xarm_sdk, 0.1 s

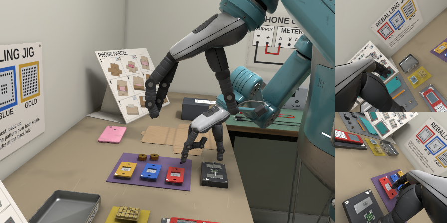R 420 -11 56, 1 0 -100, 95 33 1, 58, tips 17 -2 124, 15 98 125, 7 44 74. L 476 282 261, -8 0 -100, -100 0 8, 96, tips 15 12 123, 21 -106 124, 4 -106 125. Base. Camera 511 730 374, 1 -96 -26, -100 -3 7
right.set_servo_cartesian([420.2, -10.9, 55.8, 179.6, 0.3, 109.1])
right.set_gripper_position(515)
right.move_thumb(17.3, -2.4, 124.3)
right.move_index(15.2, 97.9, 125.0)
right.move_middle(6.5, 43.5, 73.8)
left.set_servo_cartesian([475.6, 281.8, 260.5, 175.4, 0.1, -90.0])
left.set_gripper_position(850)
left.move_thumb(15.2, 12.0, 123.1)
left.move_index(21.2, -105.7, 124.2)
left.move_middle(4.1, -106.2, 125.3)
base.move(0.0, 0.0, 0.0)

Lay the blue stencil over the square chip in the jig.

right.set_servo_cartesian([450.4, -7.2, 55.1, 180.1, -0.1, 127.6])
right.set_gripper_position(534)
right.move_thumb(15.6, -4.7, 124.3)
right.move_index(15.3, 98.1, 125.1)
right.move_middle(6.5, 43.6, 74.3)
left.set_servo_cartesian([475.7, 281.7, 260.3, 175.4, 0.1, -90.0])
